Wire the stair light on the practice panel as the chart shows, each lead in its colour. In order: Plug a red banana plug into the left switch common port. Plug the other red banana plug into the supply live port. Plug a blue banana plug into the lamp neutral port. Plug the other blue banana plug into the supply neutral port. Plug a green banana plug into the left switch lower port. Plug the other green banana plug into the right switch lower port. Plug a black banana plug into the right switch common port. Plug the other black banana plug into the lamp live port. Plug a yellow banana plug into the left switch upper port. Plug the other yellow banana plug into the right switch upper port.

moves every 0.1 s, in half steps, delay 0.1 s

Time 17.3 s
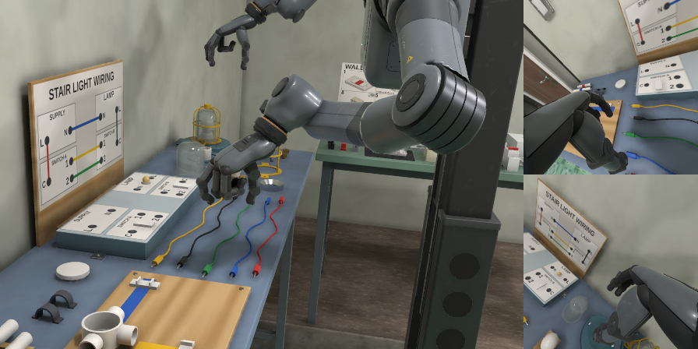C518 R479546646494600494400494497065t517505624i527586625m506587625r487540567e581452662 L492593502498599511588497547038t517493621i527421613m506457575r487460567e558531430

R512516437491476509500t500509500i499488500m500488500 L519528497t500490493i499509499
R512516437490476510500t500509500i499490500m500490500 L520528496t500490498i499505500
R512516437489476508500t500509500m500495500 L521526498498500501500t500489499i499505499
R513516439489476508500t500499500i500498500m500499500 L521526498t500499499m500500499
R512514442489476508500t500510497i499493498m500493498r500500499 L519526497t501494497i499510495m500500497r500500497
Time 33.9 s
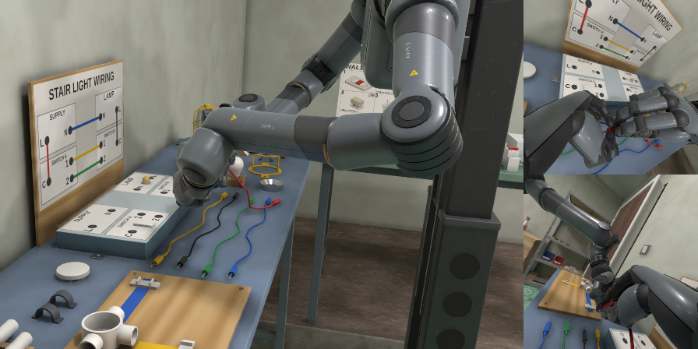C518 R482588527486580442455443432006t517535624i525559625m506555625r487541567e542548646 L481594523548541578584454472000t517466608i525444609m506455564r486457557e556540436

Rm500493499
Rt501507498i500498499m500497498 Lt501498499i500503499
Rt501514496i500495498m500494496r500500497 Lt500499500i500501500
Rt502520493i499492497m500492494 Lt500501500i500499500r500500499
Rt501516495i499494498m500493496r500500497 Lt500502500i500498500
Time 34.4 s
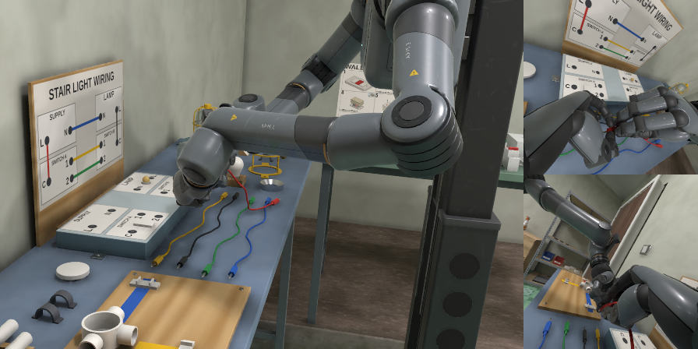C518 R482588527486580442455443432002t517537623i524558624m506552625r487541565e542548646 L481594523548541578584454472000t517466608i525444610m506456565r487457558e556540436

Rt501513496i500495499m500494497r500500497 Lt500503500i500497499
Rt501512496r500500497 Lt500503500i500497500
Rr500500497 Lt501507500i501492500m500500502r500501502
Rr500500497 Lt501508500m500500505r500501505
Lt501507500m500500506r500502506
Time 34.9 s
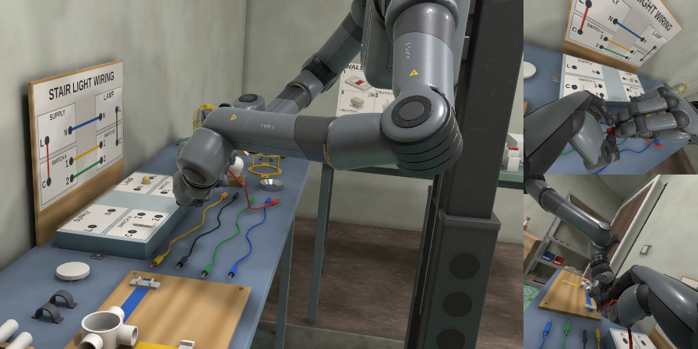C518 R482588527486580442455443432000t518538623i525558625m506552625r487541560e542548646 L481594523548541578584454472009t517472608i525437609m506456567r487458559e556540436

Rr500501497 Lm500500506r500501505
Lt500498500m500500504r500501504
L501502497t500496500m500500503
Rr500501499 L498504492r500500502
L494506485
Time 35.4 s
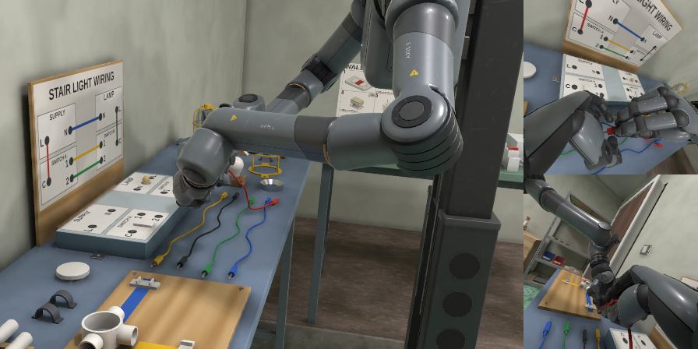C518 R482588527486580442455443432000t518538623i525558625m506552625r487542557e542548646 L481594522548541578584454472012t518474608i526435609m506456574r487460566e556540436

R497500499 L492508477
R488502495505502497500 L493506461
R474502494512504496500 L495500444
R454502491520504494500 L497492427e513474482
R440504485527506490500t501513496i499493498m500493497 L499486417e515468478
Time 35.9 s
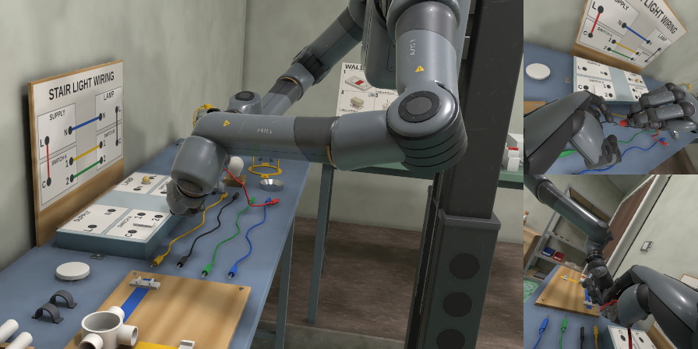C518 R478588526487584447452448429000t518538623i525558625m506552625r486542557e535544646 L480595512548541578585454472011t518473608i526435609m506456575r487460567e557539435

R425506483533510489500 L499482410
R417506485536510490500t500512496i500494498 L500482411
R416504486536510490500t500513496i499493498 L503486433
R416504486537510489500t501514495m500492496 L503490460
R419506489536510492500t501516494i499492497 L502494483
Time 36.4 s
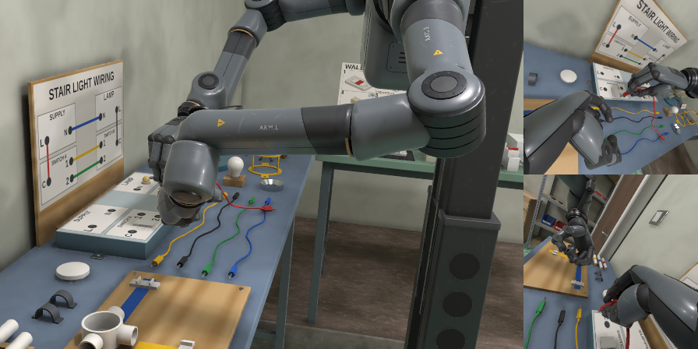C518 R457591523493597475442476422000t518538624i524558625m506552625r486542557e503509629 L480591491547541578585454472011t518473608i526435609m506456575r487460567e561532430

R426510490532508492500t501518493i499491496m500490495
R447526490522506495500
R468540492512504498500t501518493i499491497
R489548497506502499500
R500546500t500513496i499493498m500493497
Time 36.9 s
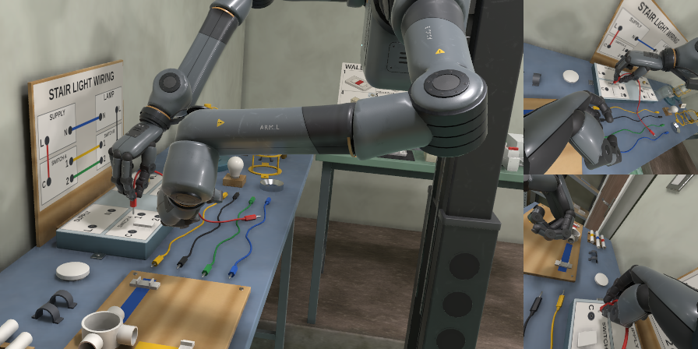C518 R442598521498600496437496423000t518539623i524558625m506551625r486542557e497495600 L480590489548541578584454472011t518473608i526435609m506456575r487460567e561531430

R503534501
R501516502m500493496 L500500500
R500506500
R502502499
hold
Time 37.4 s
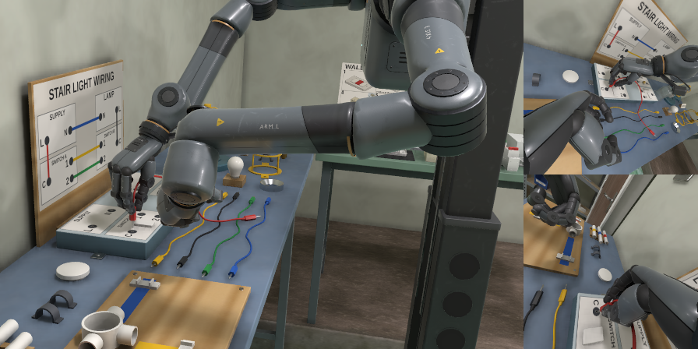C518 R442604521498600497436496423000t518538624i524558625m506551625r486542557e497501599 L480590489548541578584454472011t518473608i526435609m506456575r487460567e561531430

hold
R501504497503500501500
R501508493506500503500
R501510493
R501512497503500501500
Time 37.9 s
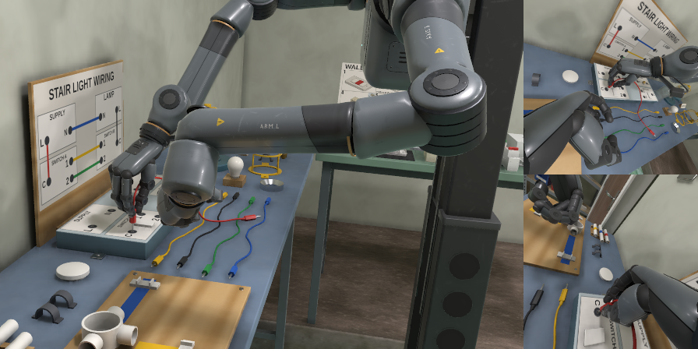C518 R442605520497600499437497423000t518538624i524558625m506551625r486542557e497501596 L480590490548541578584454472011t518473608i526435609m506456575r487460567e561531430

R502514499
R501512502
hold
Rt501514495
Rt501516494i499492497m500492496
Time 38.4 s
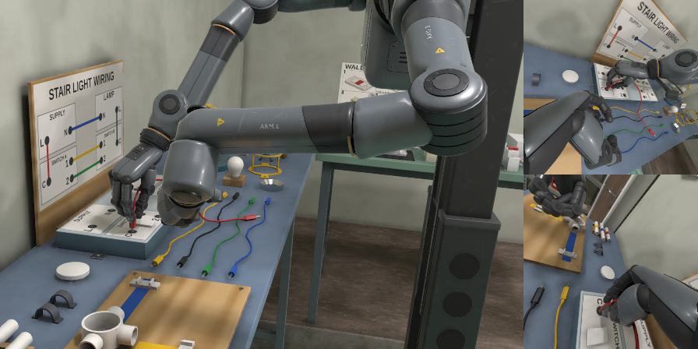C518 R442607520497600500437498423000t518538624i524558625m506551625r486542557e498503595 L480590490548541578584454472011t518473608i526435609m506456575r487460567e561531430

Rt501514495m500493497
R500502500t501516494m500492496
Rt501520491i499489496m500490494
R500504500t503529487i499485494m500485492
Rt503529486i499484494m500485492
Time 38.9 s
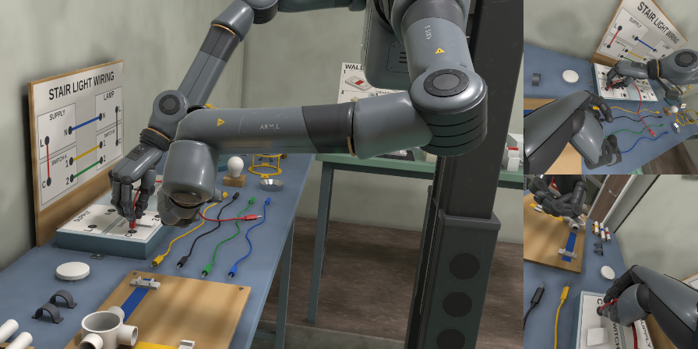C518 R442608520497600500437498423000t518539623i524558625m506551625r486542557e498503595 L480590489548541578584454472011t518473608i526435609m506456575r487460567e561531430

R500506500t502526488i499485494m500487493
R500508500t503528486i499483493m500487492
R501512502i498482492m500491494
R503516501m500492495
R503520501
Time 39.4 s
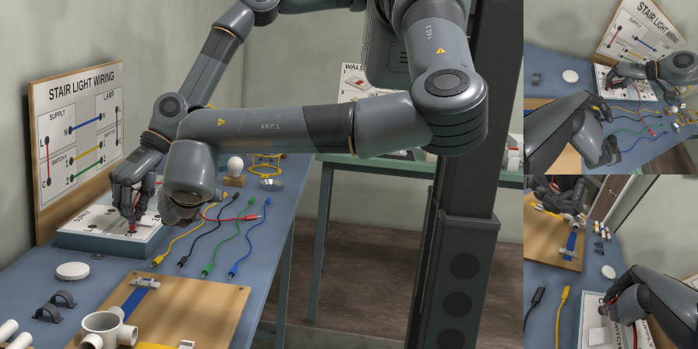C518 R443609520496600500436497423000t518541623i525559625m506546623r486542557e498504595 L480590489548541578585454472011t518473608i526435609m506456575r487460567e561531430

R505524502501498497500
R507528501
R506526499
R506522499i499483494m500490494
R508522498
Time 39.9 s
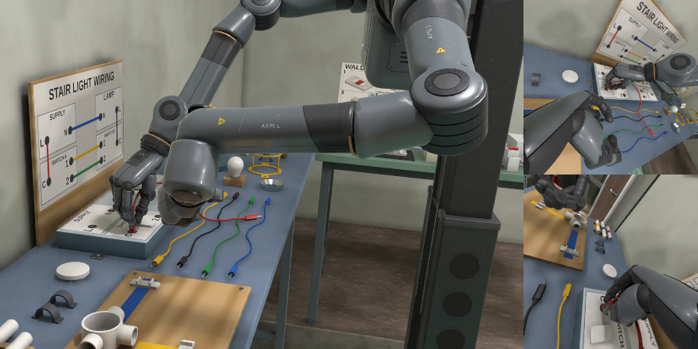C518 R443611520497600499437497423000t518542622i525559625m506546622r486542557e498507595 L480590490548541578585454472011t518473608i526435609m506456575r487460567e561531430

hold
L496502497
R505520497t502520491i499487495m500492495
R503512496t500507498i500495499m500497499
R500504496502500499500t500499500i500501500m500501500
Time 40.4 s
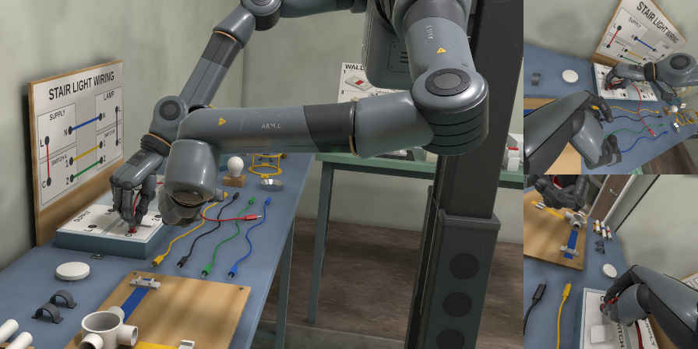C518 R443610520497600499437497423000t518541622i525559625m506546622r486542557e498507595 L480590490548541578585454472011t518473608i526435609m506456575r487460567e561531430

R500502496i500501500m500501500
R500498496t500499500i500502500m500502500
R500492496t500499499i500502500m500503500
R501482497t499495500i501505500m500509501r500499502
R503460496t498487500i501511499m500521501r500499505 L500500500
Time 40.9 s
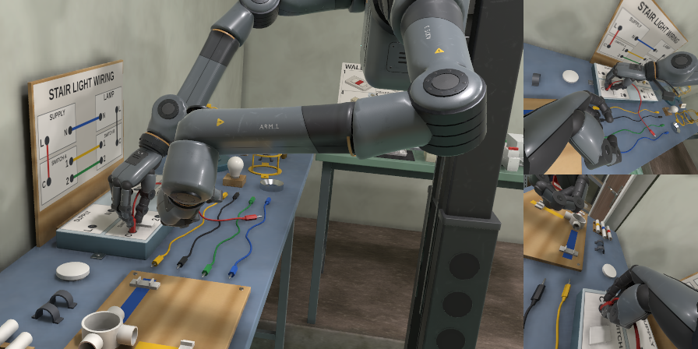C518 R442610520497600500437498423002t519537623i525562625m506548622r486542557e498505594 L480590489548541578584454472011t518473608i526435609m506456575r487460567e561531430

R506438494t498487500m500525501r500499505
R510420490t499492501i500504500m500514501r500499506
R519414485i500498500m500503501r500499505
R521424484m500497501
R518444486r500500502
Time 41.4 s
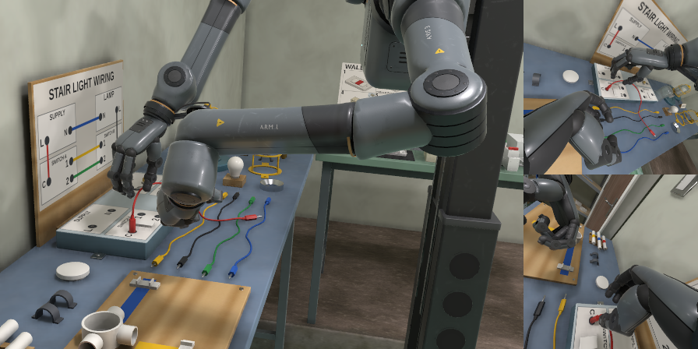C518 R445591517497600500437498423029t517525624i526570625m506570624r487540565e497488594 L480590489548541578584454472011t518473608i526435609m506456575r487460567e561531430

R510472493
R502492499r500500501
hold
hold
hold
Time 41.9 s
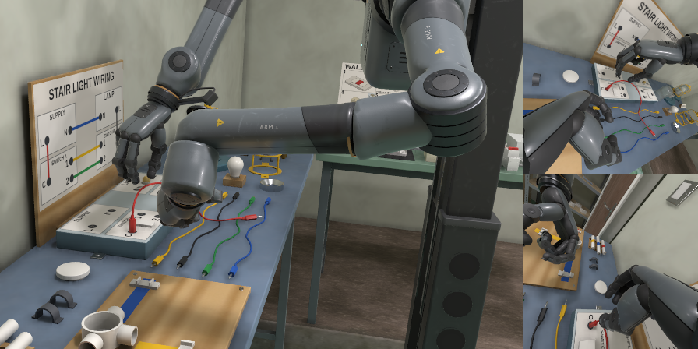C518 R447585516497600500437498423028t517525624i526569625m506568625r487540567e498480593 L480590489548541578584454472011t518473608i526435609m506456575r487460567e561531430

Rt500496500i500505501m500496498
Rt500485502i502517503m500484486
Rt500472500i503528501m500476468
Rt500469497i503528497m500483463
Rt501478496i502518496m500493469
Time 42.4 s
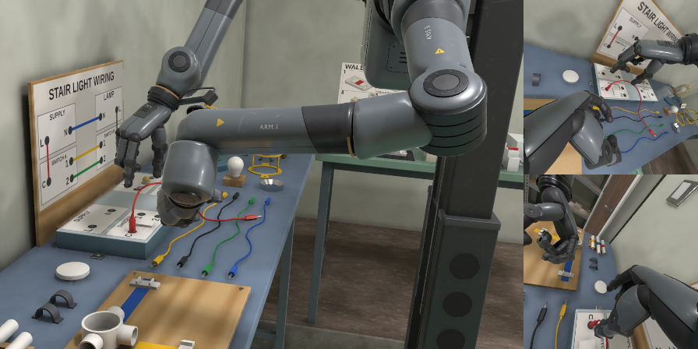C518 R447585516497600500437498423050t517504625i528593627m506547600r487540567e498480593 L480590489548541578584454472011t518473608i526435609m506456575r487460567e561531430

Rt500488497m500498485
Rm500499494
Rm500500496
hold
hold
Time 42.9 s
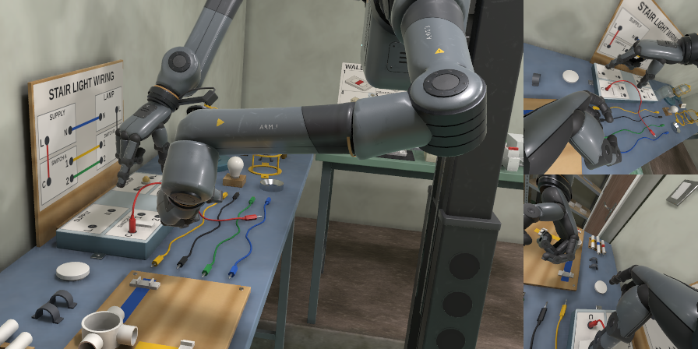C518 R447585516497600500437498423071t517487622i529605624m506543576r487540567e498480593 L480590489548541578584454472011t518473608i526435609m506456575r487460567e561531430

hold
Lt499504505i500494507m500500507
Lt499516513i501480515m500494525
Lt499530514i503467513m500470543
Lt500533508i502472506m500448539
Lt501523501i502481499m500449521
Lm500466505
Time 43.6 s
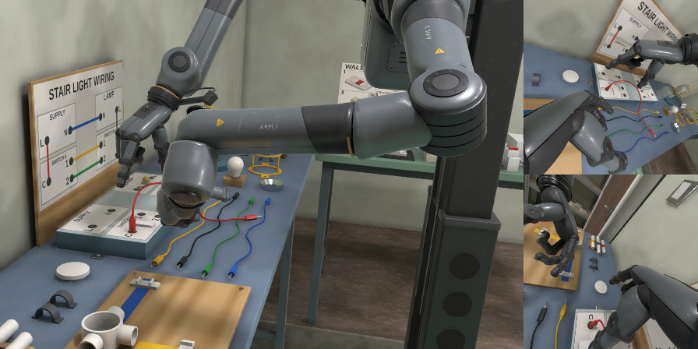C518 R447585516497600500437498423071t517487622i529605624m506544575r487540567e498480593 L480590489548541578584454472071t516502623i528402625m506428620r487460567e561531430

Lt500504499m500484500
hold
hold
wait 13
R500498500
hold
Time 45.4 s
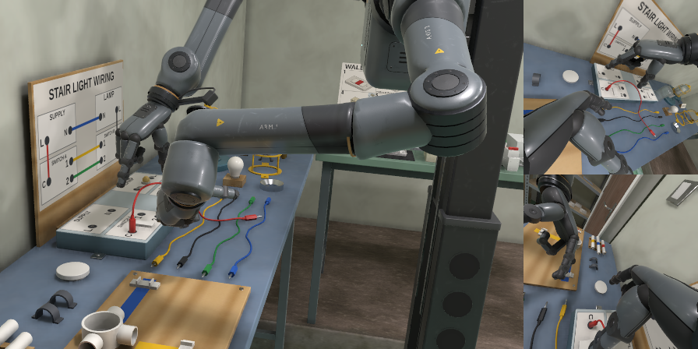C518 R447585516497600500437498423071t517487622i529605624m506544575r487540567e498480593 L480590489548541578584454472096t517513622i529394623m506393625r487460567e561531430

Re498506508
hold
Re495514521
Re494520526
R503502501e495524528
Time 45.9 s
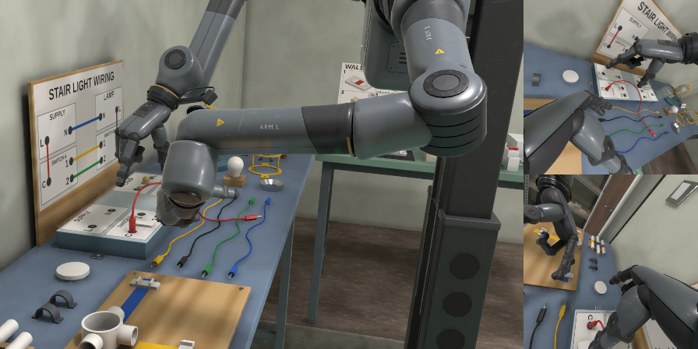C518 R447585515497600499437498423071t517487622i529605624m506544575r487540567e498481595 L480590489548541578584454472096t517513622i529394623m506393625r487460567e561531430

Re496530534
Re495544537
Re497550540
R500500500e500562543
R502500499e505572543
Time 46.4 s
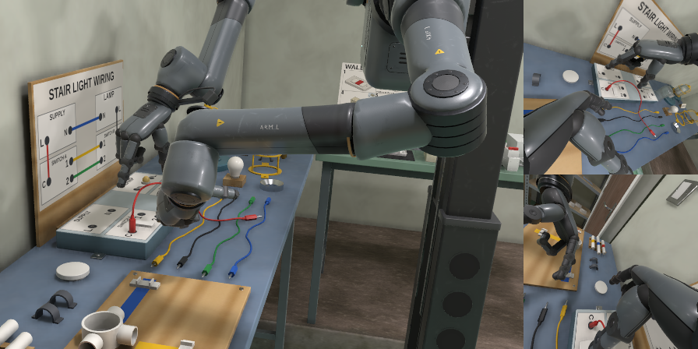C518 R447585516497600500437498423071t517487622i529605624m506544575r487540567e496491604 L480590489548541578584454472096t517513622i529394623m506393625r487460567e561531430

Re510578536
R500498500e516582530
R502500499e521588523
Re526590515
R501498497e532590505
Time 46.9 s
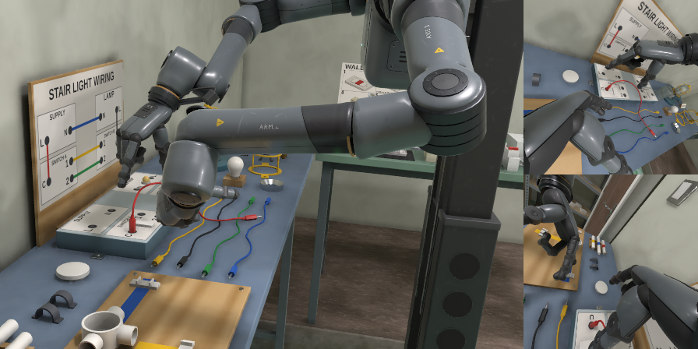C518 R447585516497600500436498423071t517487622i529605624m506544575r487540567e500512614 L480591489548541578584454472096t517513622i529394623m506393625r487460567e561531430

Re538590495
R499498498e543586486
Re549584476
Rt500510502i499492501e548574472 L501498502t500497501i499508501m500503500
R505500504500506500500t500516502i499487501 L501496502500502504500t500491502i499513502m500509500
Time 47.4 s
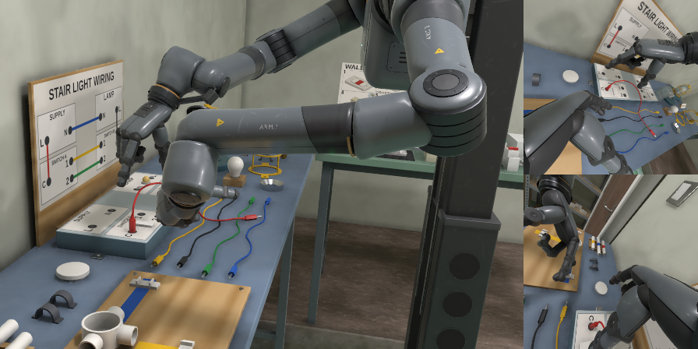C518 R447585516497600500436498423071t517487622i529605624m506544575r487540567e510536611 L480590489548541578584454472096t517513622i529394623m506393625r487460567e561531430

R510500510498512501500t500517497i499485498e522526504 L500492504501506511500t500489502i499515501m500512500
R519502519498522501500t500512493i499487492 L501488511503510519500t500489501i499512500m500512500
R529506528498530501500t500512486i499487485 L503482514503514526500t500489500i499510500m500512500
R532506530497536499500t500511488i499489488 L504478516502518529500t500490500i499511500m500512500
R533506532497538499500t500510492i499490493 L504478516501518531500t500490500i499511500m500512500
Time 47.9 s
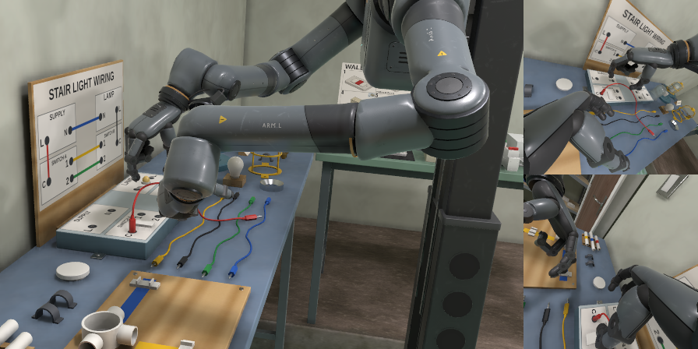C518 R451586520497600499425497434036t517510616i527581616m506544575r487540567e519546612 L480588491548546575587466465070t517498624i527414625m506409625r487460567e562532430

R533506532497538499500t500510497i499490498 L503480514503518530500t500490500i499511500m500512500
R532506530497536499500t500510499 L503478514503518530500t500491500m500512500
R532506530497538499500t500508500i499495500 L504478516504518532500t500491500i499506500m500510500
R533508532498538501500t500501500i500499500 L504478516504520532500t500490500i500504500m500505500
R534508534500538500500t501501498i500494497m500500499r500500499 L504478516503520530500t500497499i500504499m500503499
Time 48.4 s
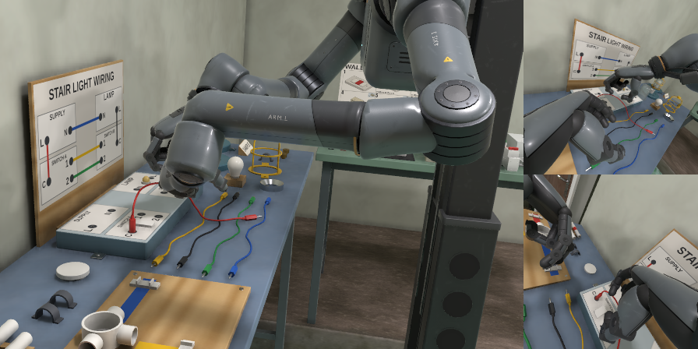C518 R460588528497600497407496465014t517526608i526568609m506544575r487540567e530555616 L481582495544559568586493450038t517483624i526428625m506428625r487460567e565535432

R533506532499536498500t500497500i500497500m500500501r500500501 L504478516501518531500t501484496i499510498m500510497r500500498
R533506532497536499500t500502500m500500501r500500501 L504478516501518531500t500497500i500501500m500501500r500501500
R533508532497538499500t501507498i500494498m500500499r500500499e534518500 L503480514503518530500t500490498i500503499m500503499r500500499
R533508532499538498500t500502500i500501500m500501500r500500499e530516497 L503478514504518532500t499504502i500495501m500496502r500500501
R533506532499538498500t500503499i500498499m500500499e533516494 L504478516504518532500t500504501m500497501
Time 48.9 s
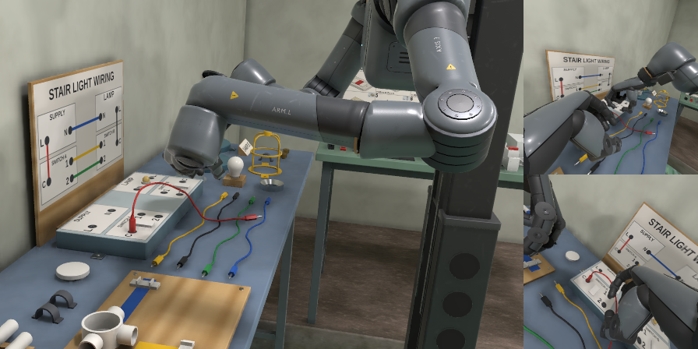C518 R469590537496600495400496500009t518528607i525563608m506544575r487540567e541561616 L481577499537570561574518435020t517471623i525435624m506434624r487460566e566538434

R532506530497538499500t499498501i500503502m500500501e536514492 L504480516503518530500t500505501
R533508532497538499500i500502501e536514492 L503480514503518530500i500499500
R533506532499536498500 L506478515503520530500
R533506532499536498500 L506478515503520530500
R533506532497538499500 L503480514504518532500e497504504
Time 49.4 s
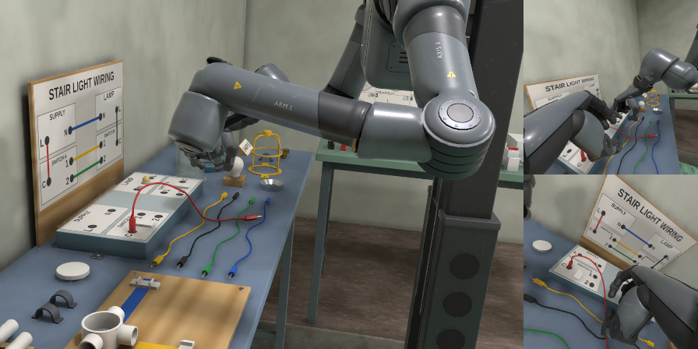C518 R478591546495600495406497535009t517528607i526564609m506544575r487540566e551565615 L482571503525578558553539425027t517475623i525431625m506431625r487460567e566541436

R531508533497538499500 L505480513504518532500e497504504
R531508533499538498500 L506480515503518530500
R533506532500538500500 L505484513501516527500
R532506530498538501500 L503488510500510518500
R533506532497538499500 L501492506501506511500
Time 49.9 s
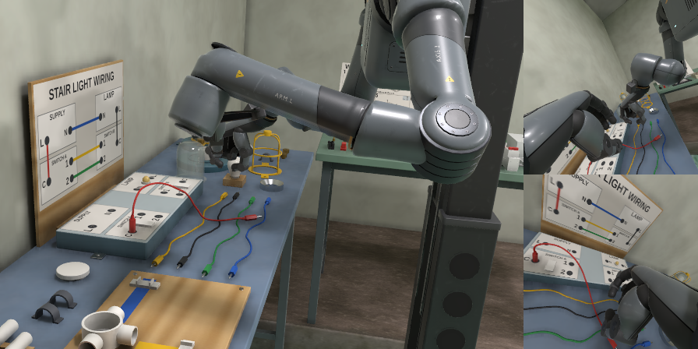C518 R488593555493600495425498566010t517528607i526564609m506544575r487540566e561568612 L483566507511582556526552419027t517475623i525431625m506431625r487460567e565543437

R533506532497538499500
R533508532499538498500
R533508532499538498500 L500500500500500500500
R533508532497538499500e546502475
R532508530497536499500e555500464
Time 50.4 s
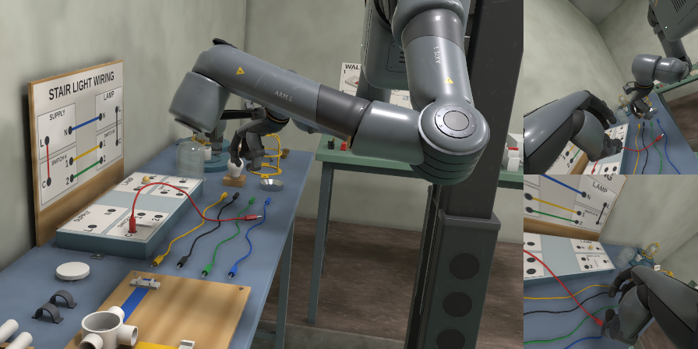C518 R497595564491599495453501588010t517528607i526564609m506544575r487540566e572569608 L483565508509582557521554418027t517475623i525431625m506431625r487460567e565543438

R529514530499534498500e554498462
R523530522499526498500
R515546515500518500500
R506564508500510500500
R502574504
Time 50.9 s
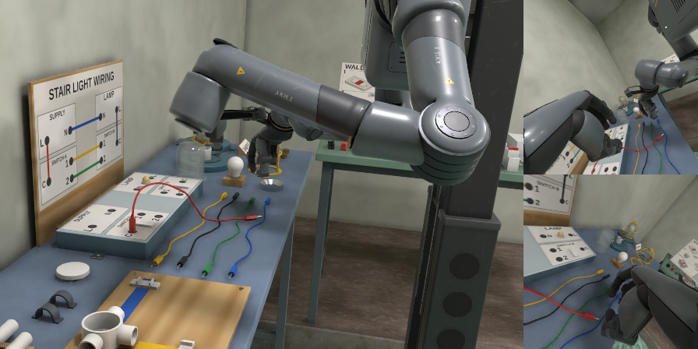C518 R504602571490599495479503598010t517528607i526564609m506544575r487540566e584569601 L483565508509582557521554418027t517475623i525431625m506431625r487460567e565543438

R500570500
R500558500
R500538500
R500520500
hold
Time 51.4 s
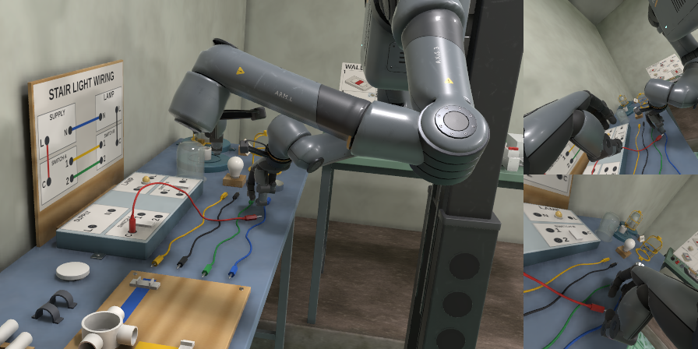C518 R504618571491599495480503598010t517528607i526564609m506544575r487540566e585569601 L483565508509582557521554418027t517475623i525431625m506431625r487460567e565543438

hold
hold
hold
R500510504500494500500
R499520507500486500500
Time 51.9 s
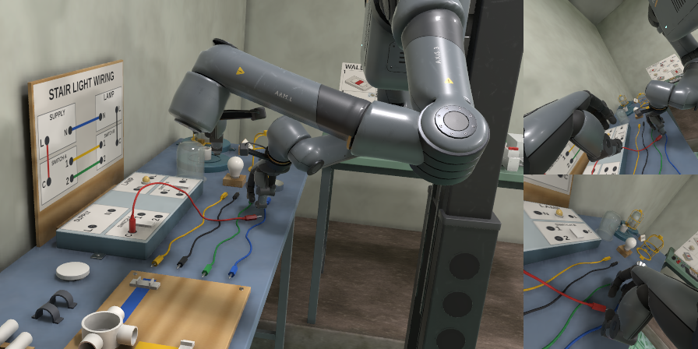C518 R504619571490599495480503598010t517528607i526564609m506544575r487540566e585569601 L483565508509582557521554418027t517475623i525431625m506431625r487460567e565543438

R498526510500484500500e497500529
R496530509502486499500
R497528506
R500524500
R502518499
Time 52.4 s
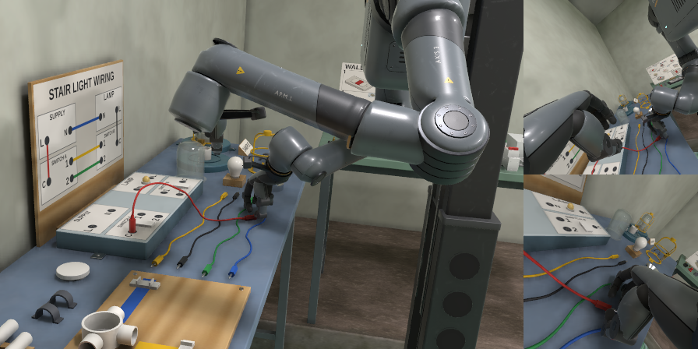C518 R503627573492600495470502595010t517528607i526564609m506544575r487540566e585569607 L483565508509582556521554418027t517475623i525431625m506431625r487460567e565543438

R502514499
hold
hold
hold
R500502500
R500502500500498500500t501503500i500498500
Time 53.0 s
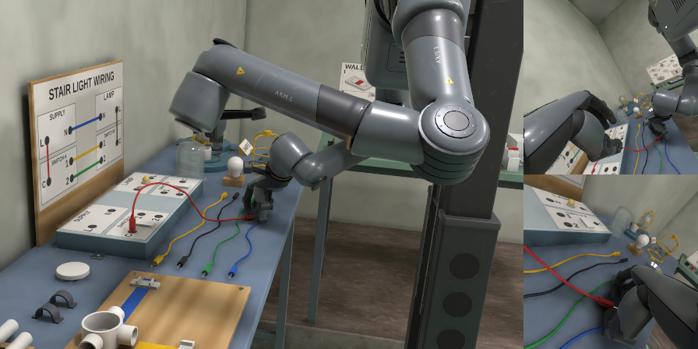C518 R503629573491600495470502595010t517528607i526564608m506544575r487540566e585569606 L483565508509582557521554418027t517475623i525431625m506431625r487460567e565543438

Rt500505500i499496500
hold
Ri500496500
Ri499496500
Ri499496500
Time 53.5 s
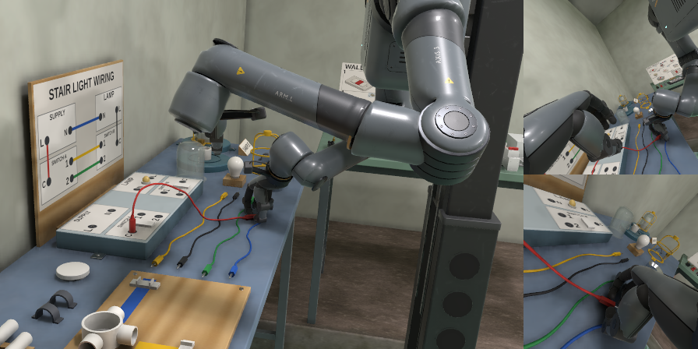C518 R503629573491599495469502595004t517532607i525560608m506544575r487540566e585569607 L483565508509582557521554418027t517475623i525431625m506431625r487460567e565543438

Rt500503500i500498500
Rt501501499m500500499
Rt501504498i500496498m500500497r500500498
Rt501507497i499493496r500500497
Rm500500497r500500497
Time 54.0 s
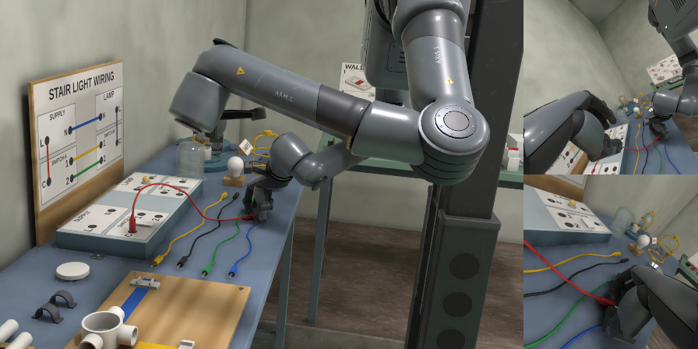C518 R503629573491599495469502595002t517533607i525557608m506544574r487540566e585569607 L483565508509582557521554418027t517475623i525431625m506431625r487460567e565543438

Rt501505499i500496499m500500497r500500497
Rt501503499i500497499m500500497r500500497
R501496502m500500497r500501498
R501492502
R500484500
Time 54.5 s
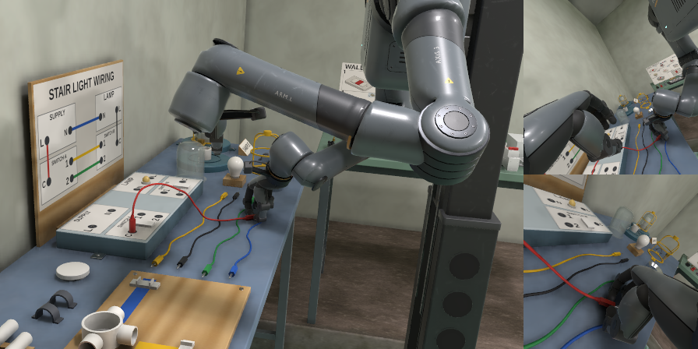C518 R503629573492600495469502595001t517533607i525556608m506544569r487541561e585569607 L483565508509582557521554418027t517475623i525431625m506431625r487460567e565543438

R500476500
R500464500
R498454501498500501500
R496450502494496501500e505498513
R495454503488490502500e508498523
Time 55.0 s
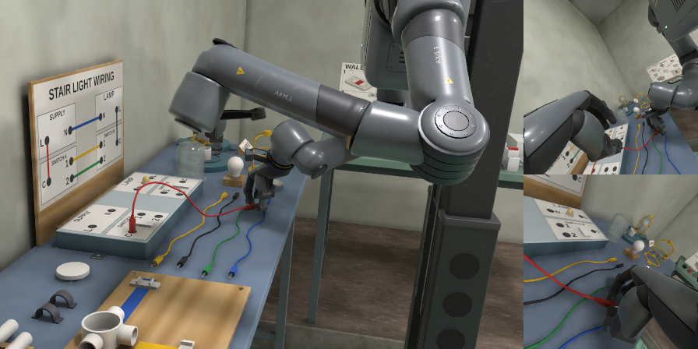C518 R503621573491599494469503595001t517533607i525556608m506544568r487541561e586569607 L483565508509582557521554418027t517475623i525431625m506431625r487460567e565543438

R490464503480484504500e515496533
R488474504474480507500
R488478504472478508500
R487480505472476508500
R487480505472476506500
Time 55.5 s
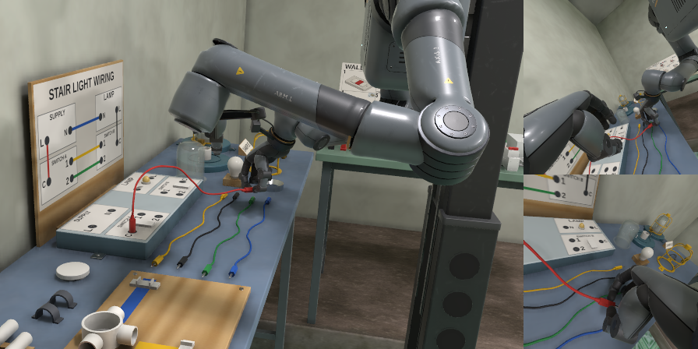C518 R501611573489596474454518587001t517533607i525556608m506544568r487541561e590567616 L483565508509582557521554418027t517475623i525431625m506431625r487460567e565543438

R487482505470476507500
R486482503470478507500
R486480503470478507500e509482547
R485480506470476507500 L502500508
R485482506472476508500 L504502520
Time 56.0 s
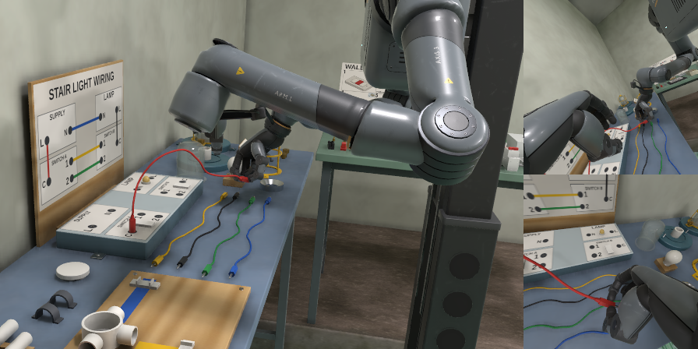C518 R497606573492584446435536567001t517533607i525556608m506544568r487541561e595563628 L483565508509582557521554418027t517475623i525431625m506431625r487460567e565543438

R486482503472478508500 L508504548
R486482503470478507500 L513506575
R484482504470476507500 L514506594
R484482504470476507500 L517506604
R484482504470476507500 L517508609
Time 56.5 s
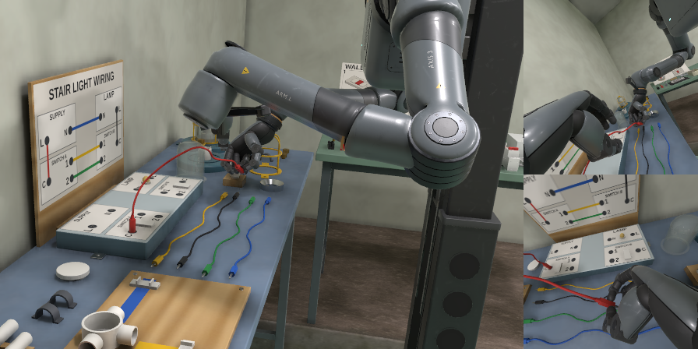C518 R493600573502566425420546539001t517533607i525556608m506544568r487541561e594557640 L485567523509582556521554418027t517475623i525431625m506431625r487460567e563546440

R485482501472478506500 L518508606
R487484500472478506500 L518508602
R487486500473480505500e459470547 L517506595
R489488501480484504500 L514504572
R494492501488490502500 L507504544
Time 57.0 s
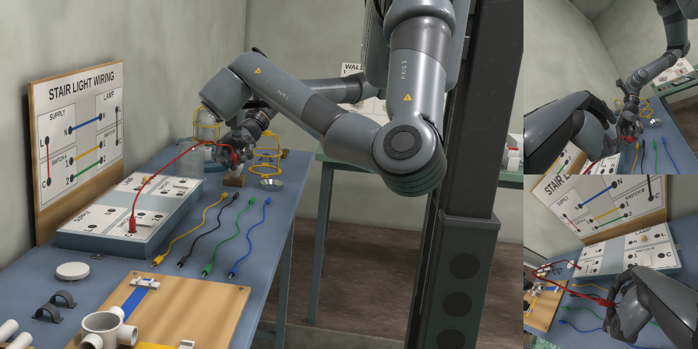C518 R489595573515545412412546508001t517533607i525556608m506544568r487541561e585550653 L490569551509582557521554418027t517475623i525431625m506431625r487460567e554552447

R498496501 L504502520
hold
hold
hold
hold
